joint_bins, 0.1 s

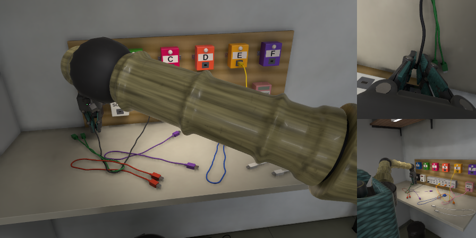R joints 104 17 -64 56 58 -65 14, 778 -849 57, 3 -15 -99, 98 19 0, 13. Torso joints 611. Base. Camera 386 39 527, 6 -89 -44, -100 -6 -3

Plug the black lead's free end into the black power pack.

127 128 130 129 128 130 127 0 128 128 128 128
